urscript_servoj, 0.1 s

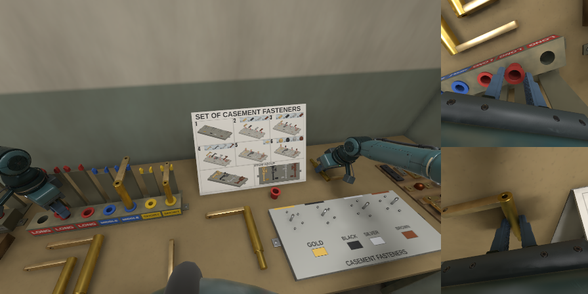R joints 69 60 -97 59 96 -39 -5, 562 -510 17, 40 1 -92, -4 100 0, 18. L joints 82 63 -101 83 88 -71 -13, 484 410 78, 2 0 -100, 56 83 1, 35. Torso joints 481. Base. Camera 114 -14 569, 76 -12 -64, -16 -99 0
servoj([1.2101, 1.0417, -1.7009, 1.0259, 1.6808, -0.6888, -0.0846]) # right
rq_move(212) # right
servoj([1.4332, 1.0941, -1.7629, 1.4535, 1.5401, -1.2336, -0.2184]) # left
rq_move(175) # left
set_torso([0.481])
set_base([0.000, 0.000, 0.0000])

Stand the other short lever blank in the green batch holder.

servoj([1.2080, 1.0405, -1.7013, 1.0241, 1.6809, -0.6865, -0.0853]) # right
rq_move(255) # right
servoj([1.4351, 1.0904, -1.7773, 1.4487, 1.5444, -1.2206, -0.2196]) # left
rq_move(255) # left
set_torso([0.482])
